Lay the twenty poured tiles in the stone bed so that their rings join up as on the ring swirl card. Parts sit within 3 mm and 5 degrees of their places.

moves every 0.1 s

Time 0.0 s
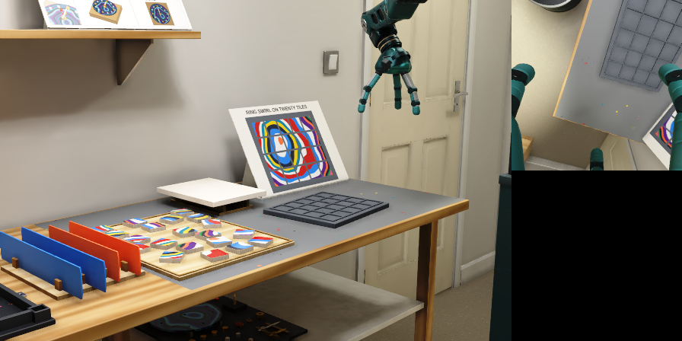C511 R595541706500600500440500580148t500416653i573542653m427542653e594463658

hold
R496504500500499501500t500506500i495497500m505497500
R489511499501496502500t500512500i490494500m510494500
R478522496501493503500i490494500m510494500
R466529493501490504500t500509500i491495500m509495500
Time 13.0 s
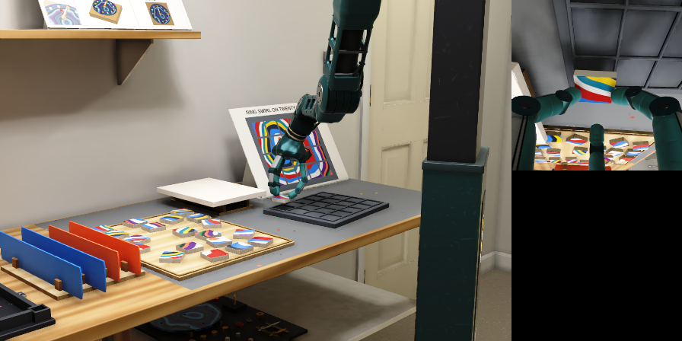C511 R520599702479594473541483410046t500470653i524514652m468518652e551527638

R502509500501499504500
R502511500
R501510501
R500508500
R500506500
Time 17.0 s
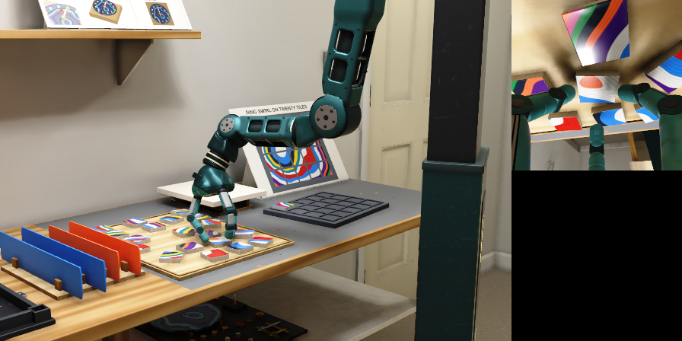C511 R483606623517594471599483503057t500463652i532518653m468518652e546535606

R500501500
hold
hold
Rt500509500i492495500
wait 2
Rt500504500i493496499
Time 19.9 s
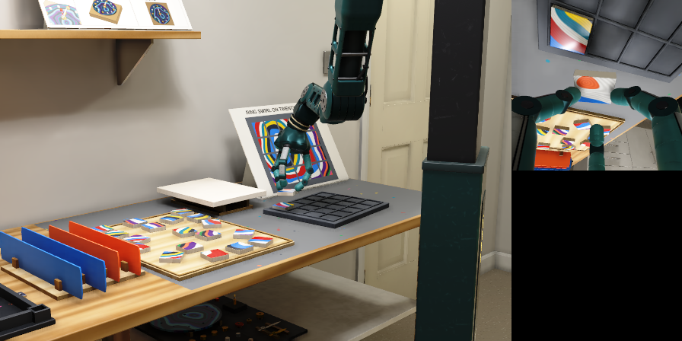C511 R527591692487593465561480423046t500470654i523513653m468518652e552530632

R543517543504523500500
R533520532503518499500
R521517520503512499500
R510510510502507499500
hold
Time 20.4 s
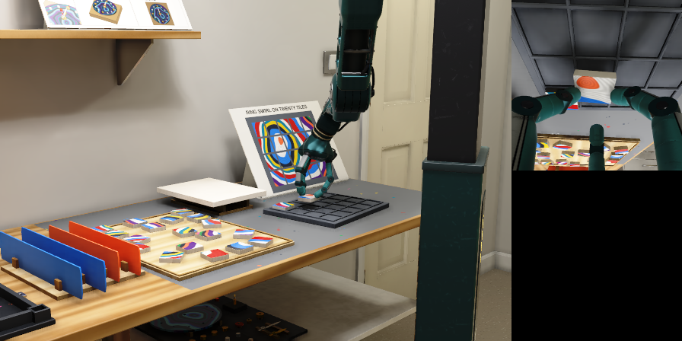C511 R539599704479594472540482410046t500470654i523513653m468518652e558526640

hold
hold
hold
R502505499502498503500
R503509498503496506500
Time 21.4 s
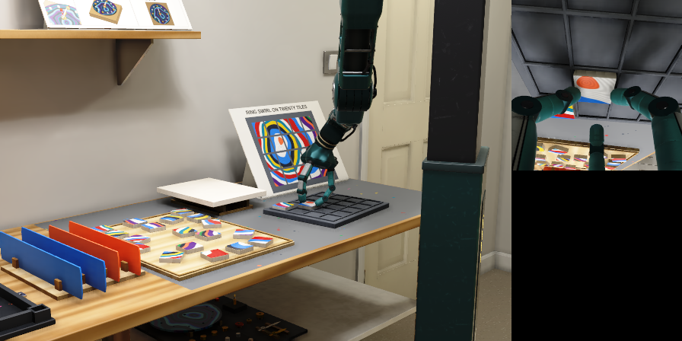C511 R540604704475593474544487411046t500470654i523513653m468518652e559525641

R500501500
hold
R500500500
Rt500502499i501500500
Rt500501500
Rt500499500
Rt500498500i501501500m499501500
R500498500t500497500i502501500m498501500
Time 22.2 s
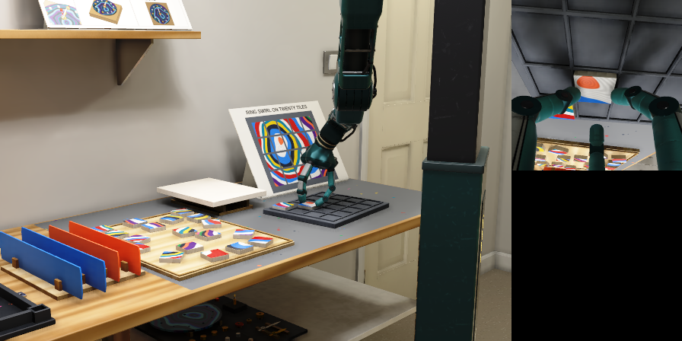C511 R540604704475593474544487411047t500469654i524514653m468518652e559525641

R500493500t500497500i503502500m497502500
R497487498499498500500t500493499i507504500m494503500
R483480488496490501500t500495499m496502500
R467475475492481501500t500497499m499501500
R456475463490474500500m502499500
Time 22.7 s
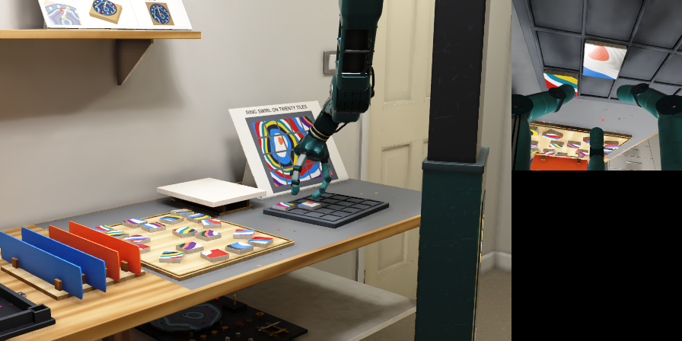C511 R533596699479592466556483419060t500463653i531518653m463521652e556526639

R452479456490470500500t500501500m503498500
R451486450491468499500m504498500
R452492445491467499500m504498500
R454497442491467498500
R456501442492468498500
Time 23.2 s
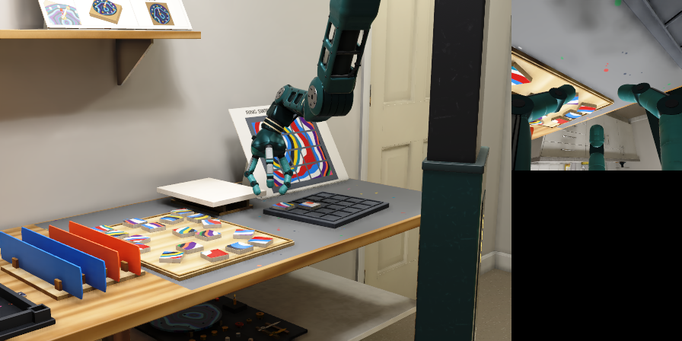C511 R510590672507585448589471464057t500464653i532518653m468519652e544528634

R456504442494468499500
R456505441496467500500
R456504441498467502500
R455503441500468503500
R456502440501468505500
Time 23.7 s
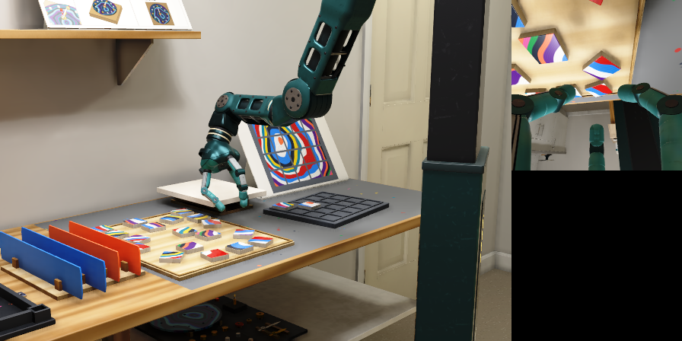C511 R488591642536583457593470521056t500464653i532518653m468518652e530528625

R457501440502468506500
R458502438503468508500
R459504438504469509500
R464511438503470510500
R468517443503472511500
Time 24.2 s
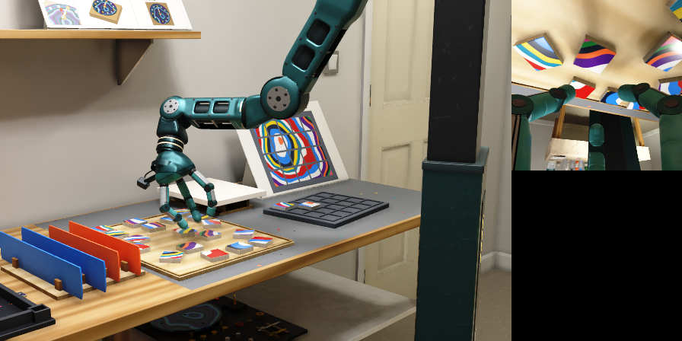C511 R468594611542590486570477568056t500464653i532518653m468518652e518526611

R477518455502479510500
R486515471501487508500
R493510486500494505500
hold
hold
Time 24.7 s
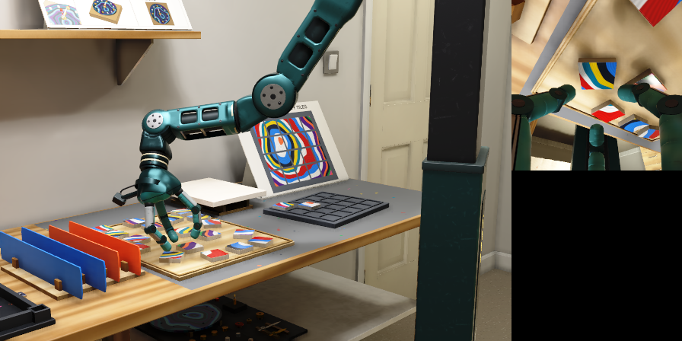C511 R461600597534594497555482581056t500464653i532518653m468518652e514524604

hold
R499505501499499501500
R499509501
R499511501
R499510500
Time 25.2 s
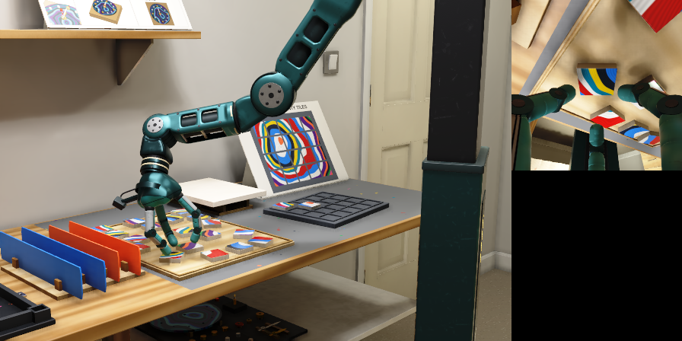C511 R461603598534594496555484582056t500464653i532518653m468518652e512524605

R499508500
R500506500
hold
hold
hold
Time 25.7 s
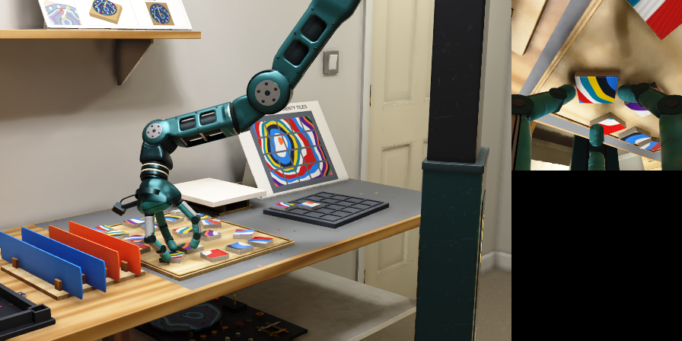C511 R461606598533594496555484582056t500464653i532518653m468518652e511523605

Rt500509500i492495500
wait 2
Rt500505499i496498499
Rt500505499i495497499
Ri493496498
Rt500505498i491495497
Rt500506498i490494496
Rt500506497i488493495
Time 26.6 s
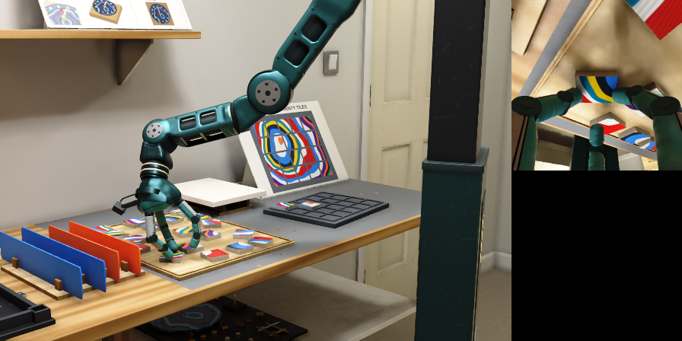C511 R460606598533594497555484582046t500472653i526515653m468518652e511523605

Rt500507497i487492494
hold
hold
R500495500
R501489502
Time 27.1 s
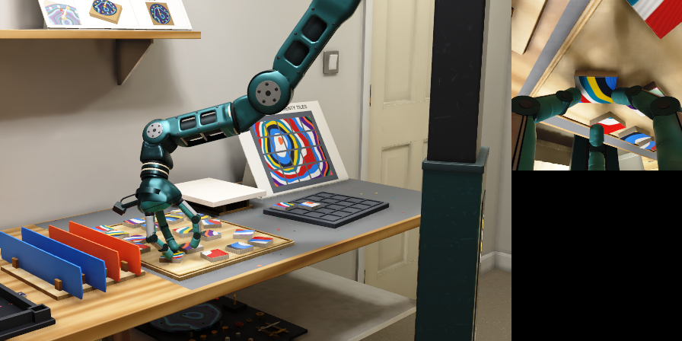C511 R461605598533594496555484582046t500471652i525514653m468518652e511523605

R509479514500501498500
R519472528499503496500
R528471540498505495500
R534473548498507494500
R539479553499508494500
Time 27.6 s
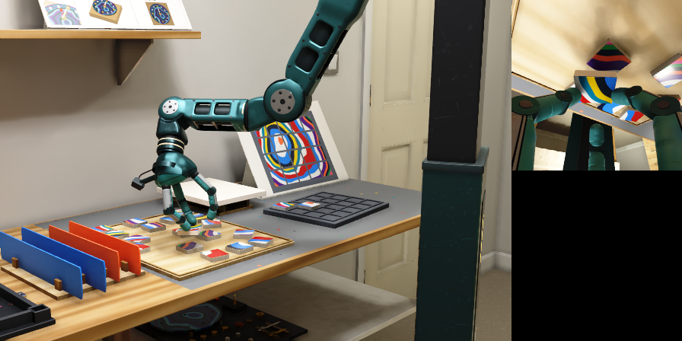C511 R471592613538592492559482579046t500471653i524514652m468518652e521528610

R541486554499509495500
R542493553499510495500
R543497553500511496500
R544501553501512497500
R545502553501513498500
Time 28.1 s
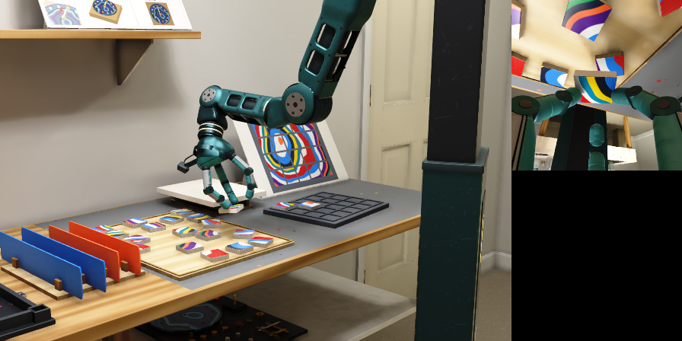C511 R493589640542589483572479567046t500471653i524514652m468518652e532530619

R546502553502513499500
R546501552503513500500
R547501551503513501500
R549502550503511502500
R552504547503509504500
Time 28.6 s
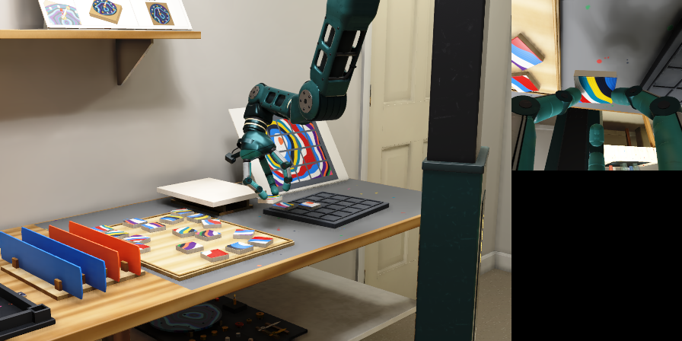C511 R517590666535591477585479547046t500471653i524514652m468518652e541529630

R553507543503507504500
R553513539503504504500
R549518533503502503500
R538519524502501502500
R525515514502500501500
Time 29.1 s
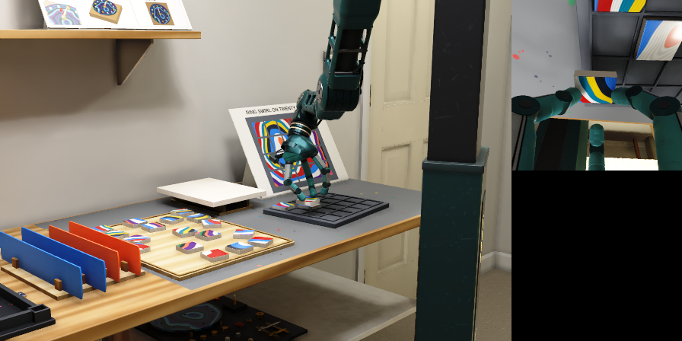C511 R541597685527594478590483540046t500471653i524514652m468518652e551525641

R512508506
R504503501
hold
hold
R500504502499500501500
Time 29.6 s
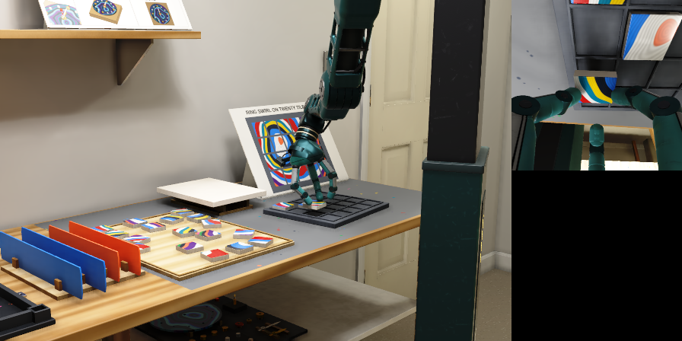C511 R545599686527594479590483540046t500471653i524514652m468518652e552524642

R500509502
R500511502499500501500
R500510500
R500507500
R500505500
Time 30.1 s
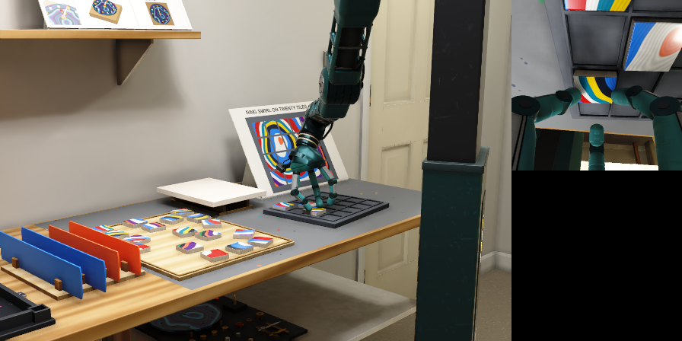C511 R545604687526594477590485540046t500471653i524514652m468518652e552522646

hold
hold
hold
Rt500501500i499500500
R499500500t500501500i501500500
Rt500499500m499501500
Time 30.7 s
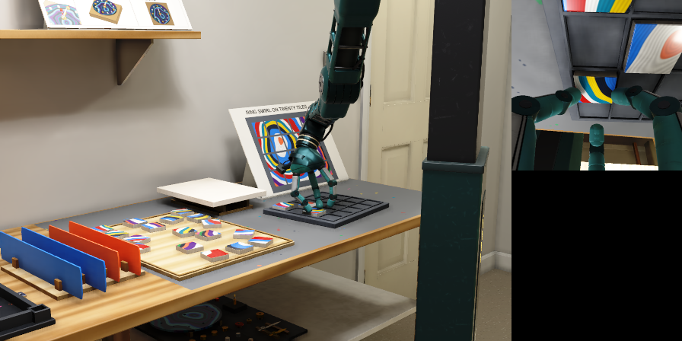C511 R545604687526594478590485540046t500471653i525514652m468518652e552522647

R500499500t500498500i502501500m498501500
R500495500t500497500i502501500m497502500
R498489499499500499500t500494500i506504500m496502500
R485480493497497496500m498501500
R469473486495494493500m501500500
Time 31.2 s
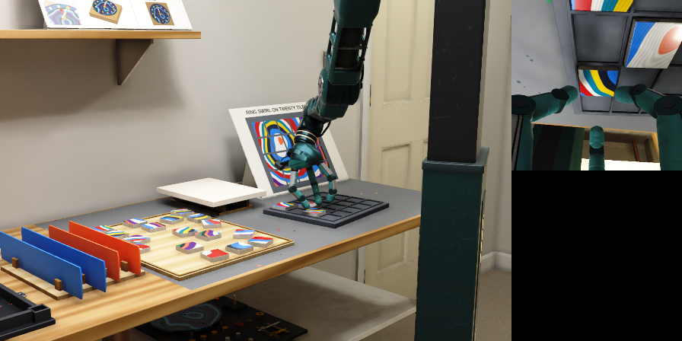C511 R542600686528593476589484542056t500465653i530517653m465520652e551523645

R455476476495491492500m503498500
R447484467495490492500
R446494460497489493500
R448499456499489496500
R451501451500487498500
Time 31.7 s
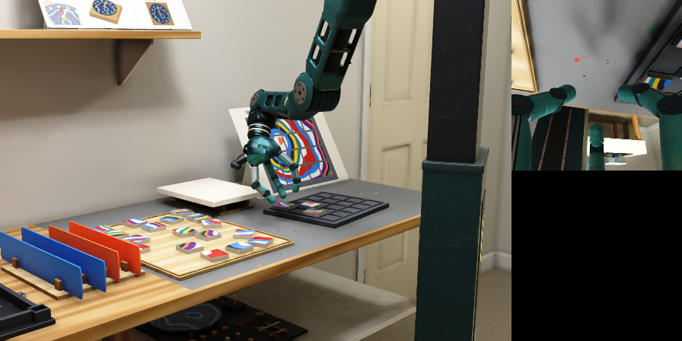C511 R517593669544587478577475558056t500464653i531518653m468519652e537526635

R454501449500485499500
R462507448500483501500
R469515450499483503500
R480518462499486503500
R489516476500491503500
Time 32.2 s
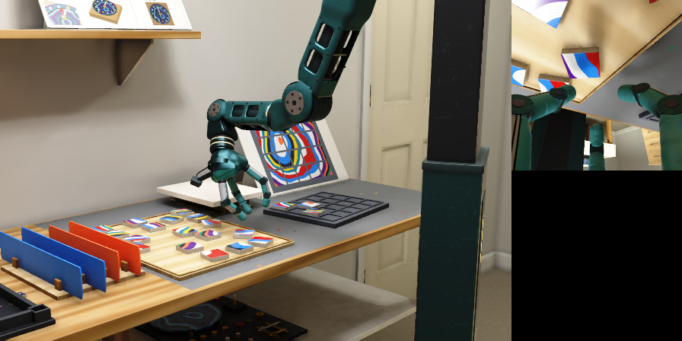C511 R499597644548587492558476578056t500464653i531518653m468519652e531529621

R496510489500496502500
hold
hold
hold
R499505500
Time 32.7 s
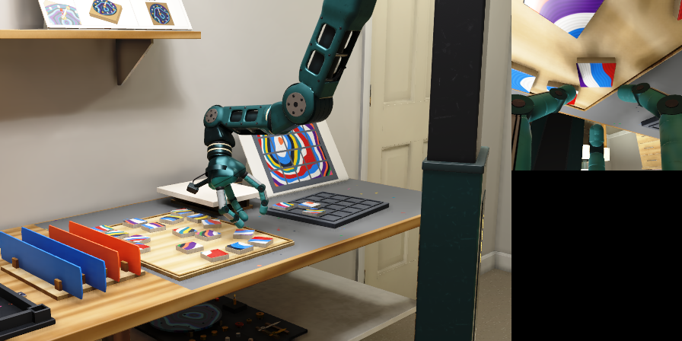C511 R498600641547588494555476580056t500464653i531518653m468519652e531530619

R499509500
R499511500
R499510500500500501500
R500509500
R500506500
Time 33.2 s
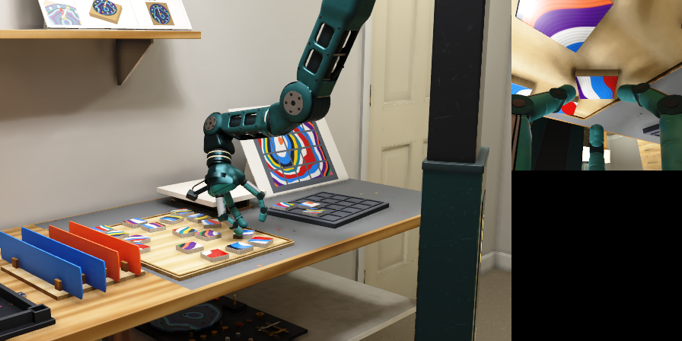C511 R498605641546588493556477580056t500464653i531518653m468519652e530529620

R500503500
hold
hold
Rt500509500i492496500
hold
hold
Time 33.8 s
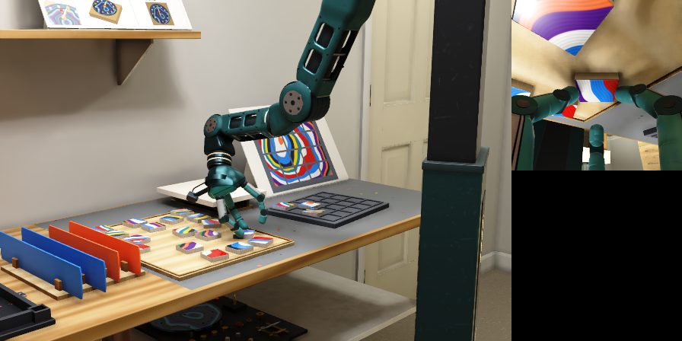C511 R498606641546589494556477580049t500470653i527516653m468519652e530529620

Rt500506499i495497499
Rt500506499i493496499
Ri491495498
Rt500506498i489494497
Ri487493496
Rt500506497i486492495
hold
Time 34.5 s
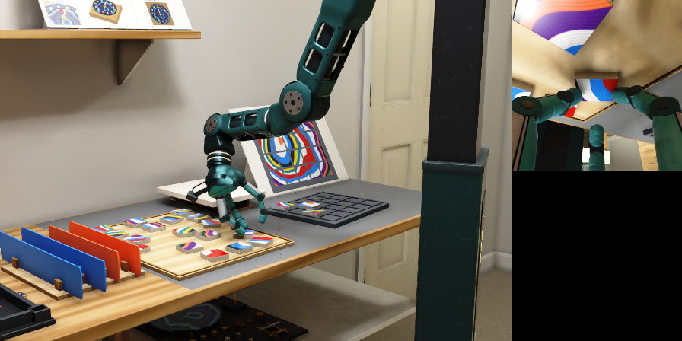C511 R498605641546589494556477580046t500472653i525515654m468519652e530529620

hold
hold
R500494500
R501486503501499498500
R505475518509496491500
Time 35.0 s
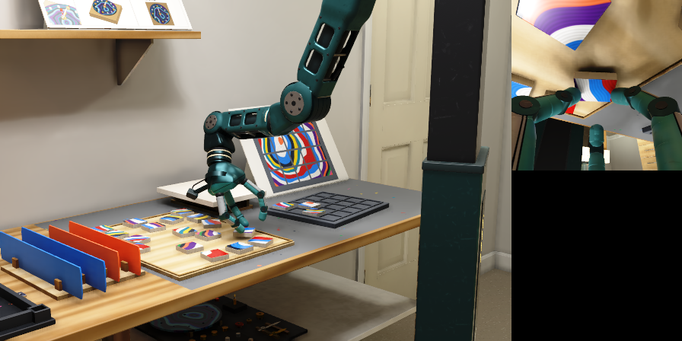C511 R498603642547588494555476580046t500470653i524514653m468519652e531529620

R510468535518493483500
R516467548524491479500
R523471554527490479500
R531479556525488482500
R538487557521486485500
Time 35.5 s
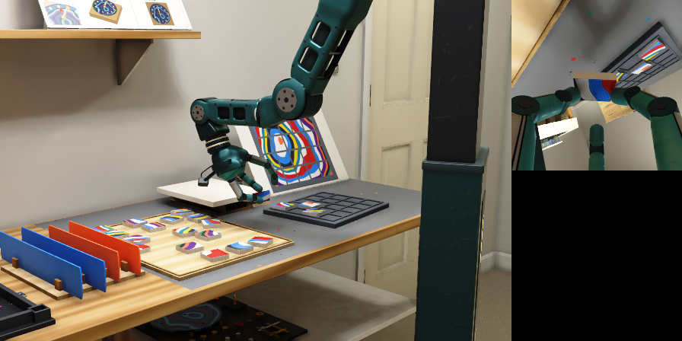C511 R508588667569564534529433568046t500470653i523514653m468519652e527528621

R545496555515484490500
R550502552508483495500
R555505548501484499500
R558505545495484500500
R560503542488484501500
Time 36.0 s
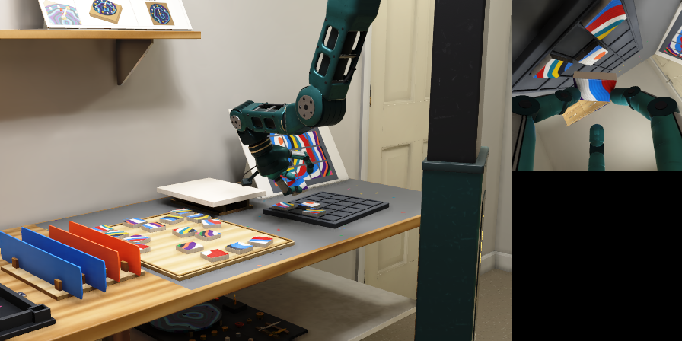C511 R534588694560555558505425565046t500470653i523513653m468519652e540532620

R562501540482483501500
R563502535477482501500
R563505530473481500500
R561511522471479501500
R556516515472476501500
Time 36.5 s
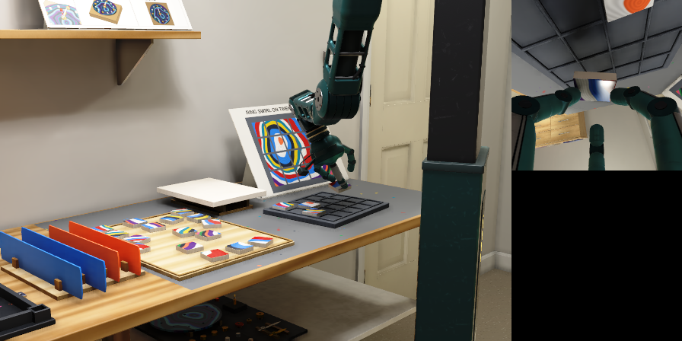C511 R565591711541578547480457588046t500470653i523513653m468519652e550528635

R543519507479478502500
R528519502487483502500
R513512499493491501500
hold
hold
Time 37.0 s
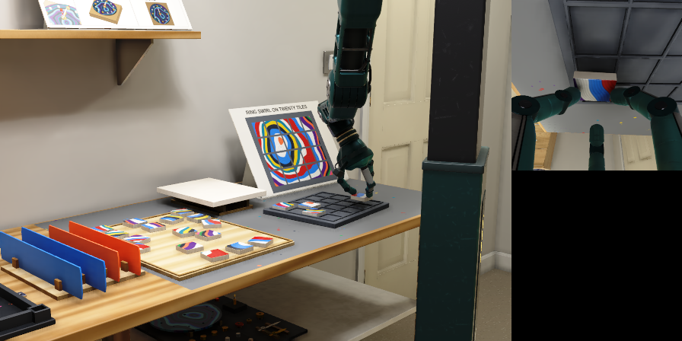C511 R578599712528589537459477588046t500470653i523513653m468519652e556524644

R498505499501498498500
R496509499500496497500
R497511499
R499509500500499499500
R500508500
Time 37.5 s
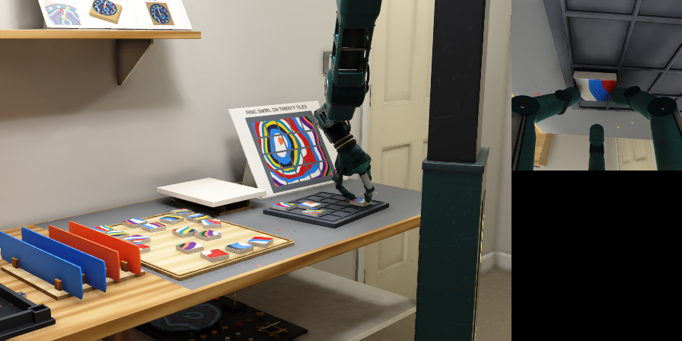C511 R577603712530588538455478587046t500470653i523513653m468519652e555523644

R500505500
R500503500
hold
R500500499
hold
hold
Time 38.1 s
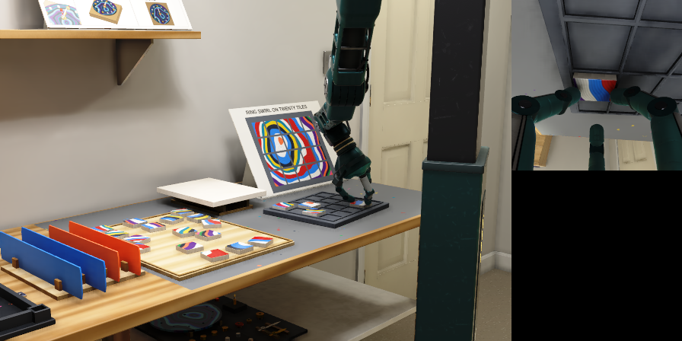C511 R577604712530588538455478587046t500470653i524514653m468519652e555523645

Rt500502500i500500499
Rt500501500i500500499
Rt500499500i501500500
R500499500t500498500m499501500
R500495500t500497500i502501500m498501500
R499490499t500495500i505503500m495503500
R492484494503502499500t500495500i508505500m496502500
R483480487506505499500m499501500
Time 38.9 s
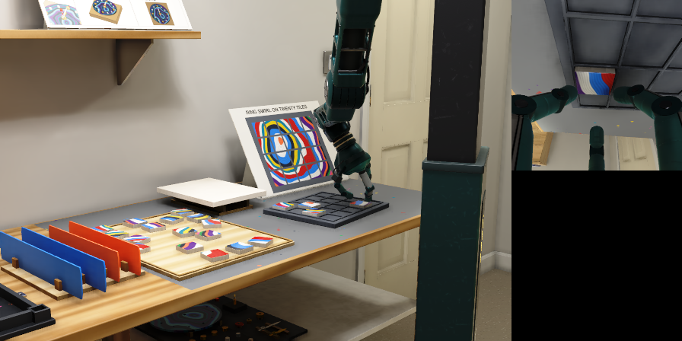C511 R577601711530588538455478587054t500466653i527515653m465520652e555525641

R473480477509507500500i504502499m502499500
R466481469511508502500m503498500
R459485461513508506500m504498500
R455489456514508509500
R454495452512507512500
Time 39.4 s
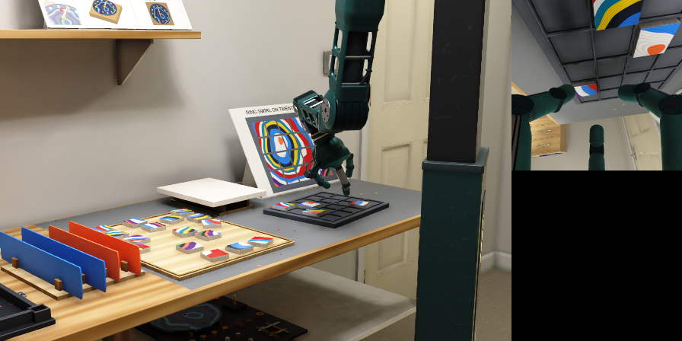C511 R558591694531580551470457585057t500463653i532518652m468519652e552535616

R456498451509506514500
R456500450505506516500
R456501450502505517500
R457501450499505518500
R457500450496505518500
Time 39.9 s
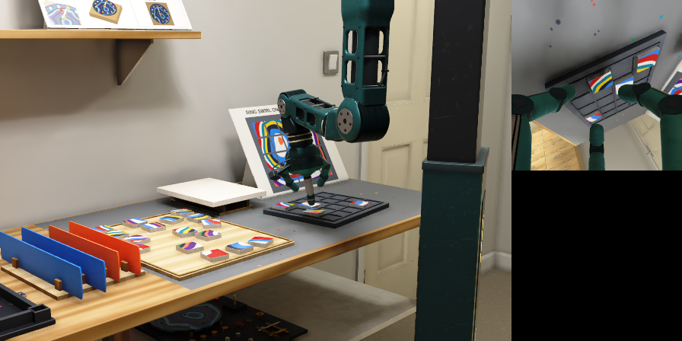C511 R535591669514582555493445583057t500463653i532518652m468518652e559537595

R457499450493504517500
R456498450490504516500
R456499450488504515500
R457501450486503514500
R458505450485503513500
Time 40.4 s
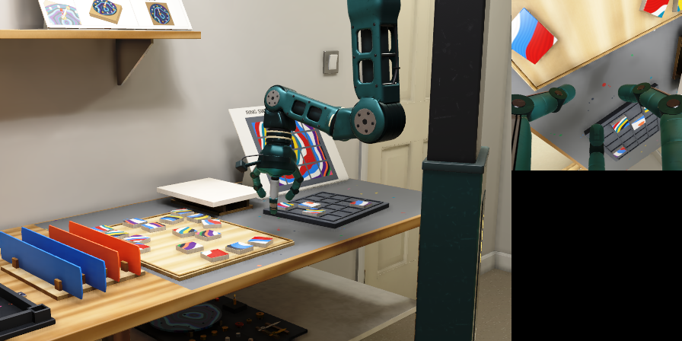C511 R512590642495591540512461591057t500463653i532518652m468518652e566536591

R458509451484503512500
R459516453484504509500
R463521457486504507500
R472521467489503504500
R482517479493501503500
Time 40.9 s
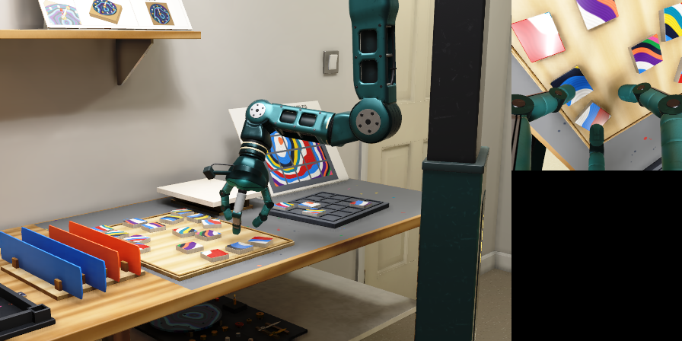C511 R494598619485597519522485596057t500463653i532518652m468518652e564536595

R491509490496501502500
R498503496
R500500499
hold
R500501500
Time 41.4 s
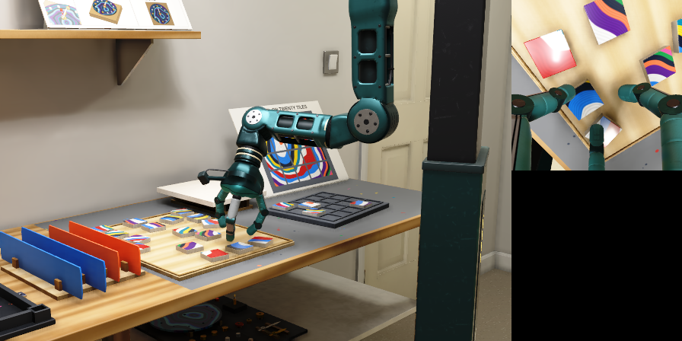C511 R491601616483597515523489597057t500463653i532518652m468518652e564536595

R499505500500499500500
R499509500
R499511500
R500510500
R500508500
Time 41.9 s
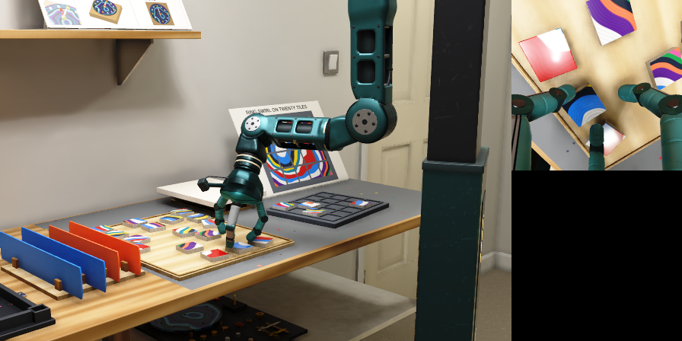C511 R491605616483597515522489597057t500463653i532518652m468518652e563536596

R500505500
R500503500
hold
hold
hold
Rt500509499m508495500
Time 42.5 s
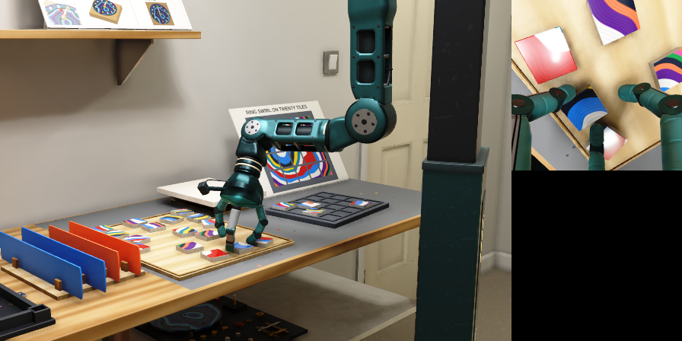C511 R491607616483597515522489597057t500463653i532518652m468518652e563536596

hold
hold
Rt500507500m505497500
Rt500508500m507496499
Rt500508499m509495498
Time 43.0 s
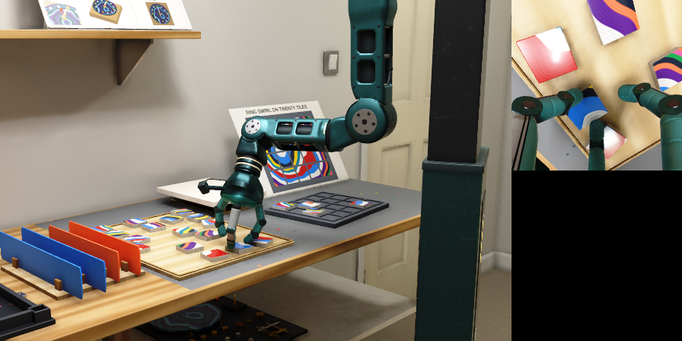C511 R491606616483597515522489597046t500473653i532518652m474515653e563536596

Rm511494497
Rm513492495
R500502500500500500500t500507496m515491493
hold
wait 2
R500494500
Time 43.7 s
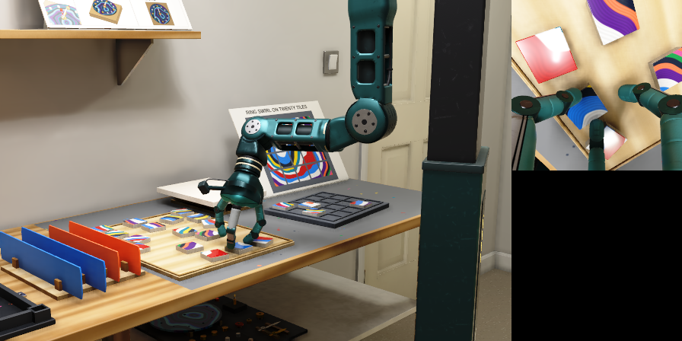C511 R491606616483597515522489597046t500471652i532518652m475514653e563536596

R502485503502497500500
R510475514509488500500
R519469528517479501500
R528469540521473500500
R532473547522471499500
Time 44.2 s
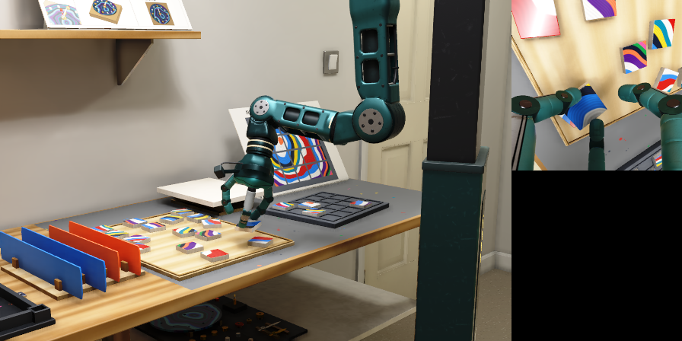C511 R498594627476593529497470595046t500471653i532518652m476514653e567536592

R533482551520473498500
R532491552518476497500
R531498551515478496500
R531501551513478495500
R531502552510477494500
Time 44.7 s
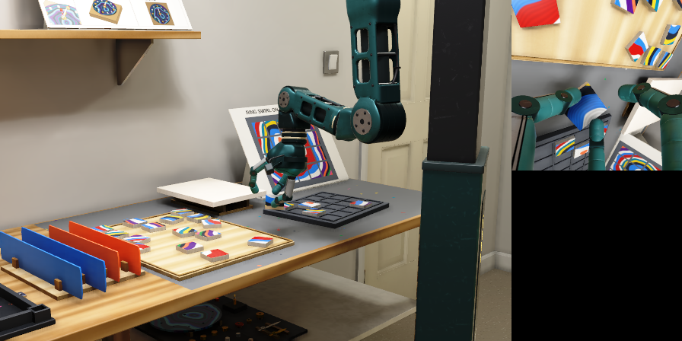C511 R513589654463583541457446572046t500470653i532518652m476514653e564536588

R531502553507476492500
R533501555502474490500
R535501556497473489500
R538504554492473488500
R538507548487474486500
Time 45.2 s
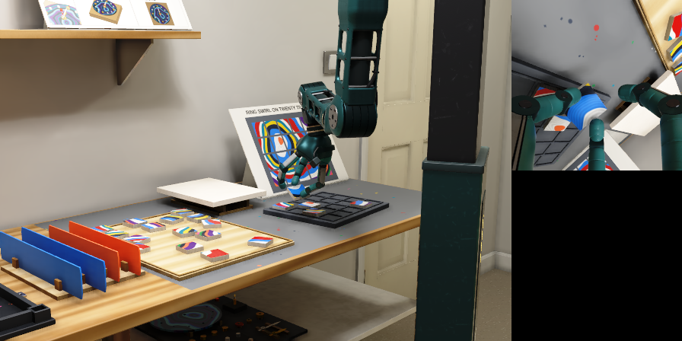C511 R531590681460589522422454543046t500470653i532518652m476514653e554536612

R534510539485478486500
R528513530485483486500
R523515521487486487500
R519514515489489489500
R514512509492492491500
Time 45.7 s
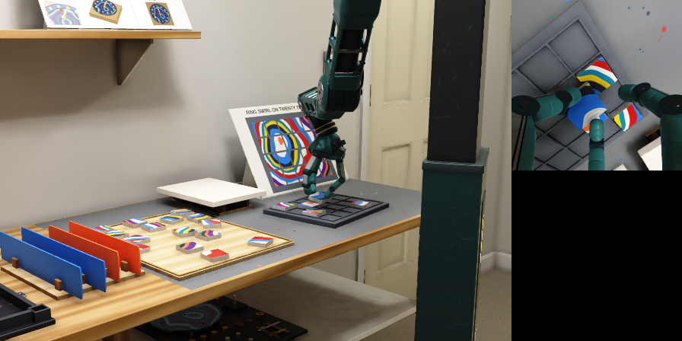C511 R544596694477597490405480525046t500470653i532518652m476514653e551525642

R509508506495494494500
R504504502
R502501501500499499500
hold
R500499500
